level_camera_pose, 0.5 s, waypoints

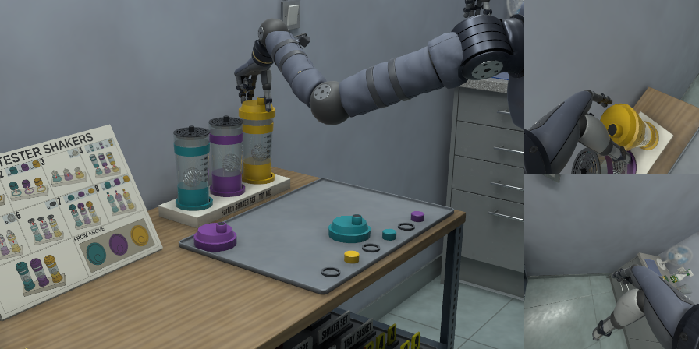R 568 289 2205, 0 100 0, -22 0 98, 96, tips 15 -12 123, 21 106 124, 4 106 125, -13 107 122, -28 104 102. L -14 499 2107, -1 100 0, 50 0 -87, 96, tips 16 11 123, 23 -104 125, 6 -105 126, -10 -42 59, -22 -40 53. Base. Camera 738, 0 31 95, 100 0 0
R642572801500600500478500598096t500500500i500500500m500500500r500500500l500500500 L497625777499600500550500413096t500500500i500500500m500500500r500500500l500500500 B500500500

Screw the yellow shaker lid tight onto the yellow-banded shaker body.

L497626777500600500600500494096t499501500i500499500m500499500r500501505l501501506
